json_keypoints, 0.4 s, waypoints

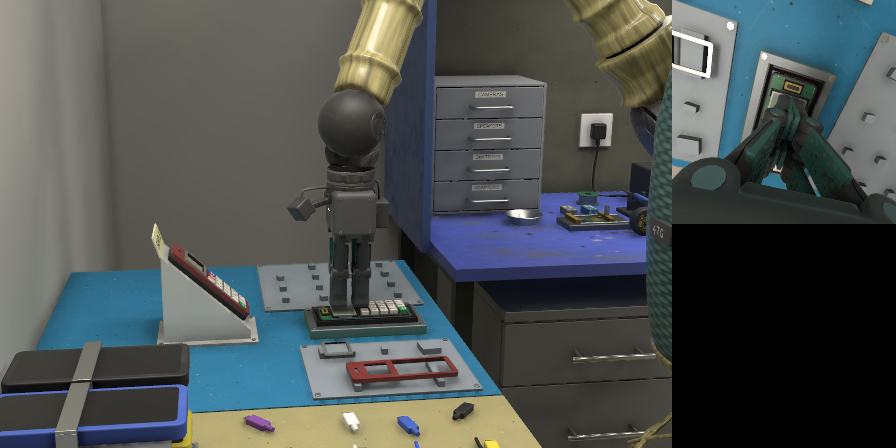R 605 -53 42, 1 0 -100, 3 -100 0, 0. Camera 754 1124 440, -11 -96 -25, -99 11 0
{"arm": {"points": [604.0, -52.7, 162.4, 604.6, -42.9, 42.4, 605.3, -62.9, 42.5]}}

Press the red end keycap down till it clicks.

{"arm": {"points": [603.4, -52.9, 144.6, 603.9, -43.1, 24.6, 604.6, -63.1, 24.6]}}
